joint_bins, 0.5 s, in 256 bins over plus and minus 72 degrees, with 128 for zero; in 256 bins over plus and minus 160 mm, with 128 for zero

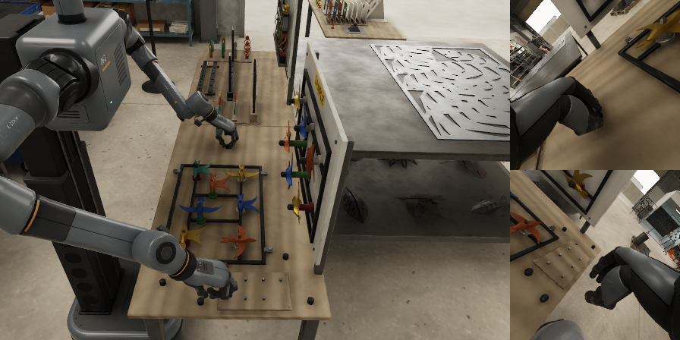R joints -31 90 -16 115 32 -13 47, 421 -442 131, 2 0 -100, 99 17 2, 26, tips 16 25 124, 25 68 125, 6 68 124, -13 40 66. L joints -15 65 -40 104 -13 -27 80, 412 349 17, 5 1 -100, -100 0 -5, 10, tips 16 -33 124, 25 -60 125, 6 -59 124, -13 -40 63. Torso joints 774. Base. Camera 485 -966 913, 3 79 -62, 100 -1 4

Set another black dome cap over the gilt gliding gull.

128 128 128 128 128 128 128 71 128 128 128 128 128 128 128 128 128 128 128 128 136 135 122 142 138 119 121 0 128 128 128 128 128 127 128 129 127 128 128 126 128 128 128 128
